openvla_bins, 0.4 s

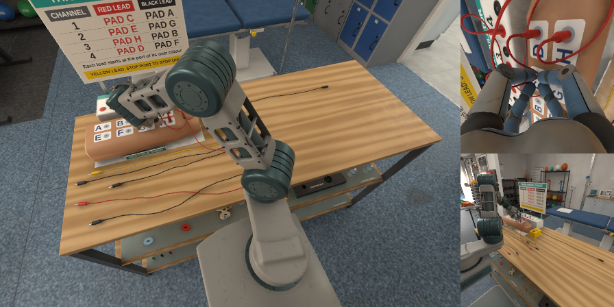R -309 -142 802, -21 -4 98, -51 86 -7, 12, tips 0 -17 157, 13 0 155, 0 14 155, -17 0 156. Base. Head -18 56. Camera 1526, 0 -56 -83

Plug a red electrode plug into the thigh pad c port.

124 129 127 128 128 128 8 128 129 128 128 128 128 128 127 129 129 128 127 128 128 128 128 128
